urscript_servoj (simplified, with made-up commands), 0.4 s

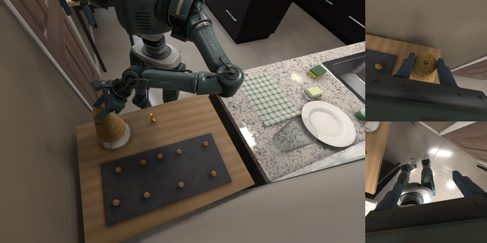R joints -15 134 55 138 -39 78 -110, 234 -169 364, 0 0 -100, 0 -100 0, 110. L joints 79 54 -88 122 53 -44 -142, 494 89 224, 57 -52 -64, -68 -74 0, 49. Torso joints 491. Base. Camera 647 490 758, -45 -17 -88, -47 88 7
right: servoj([-0.2617, 2.3322, 0.9576, 2.4135, -0.6802, 1.3529, -1.9217])
right: rq_move(0)
left: servoj([1.3850, 0.9411, -1.5303, 2.1269, 0.9238, -0.7714, -2.4805])
left: rq_move(142)
set_torso([0.491])
set_base([0.000, 0.000, 0.0000])

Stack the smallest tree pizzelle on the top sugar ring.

left: servoj([1.3533, 0.9382, -1.5402, 2.1178, 0.8815, -0.7513, -2.4701])
left: rq_move(110)
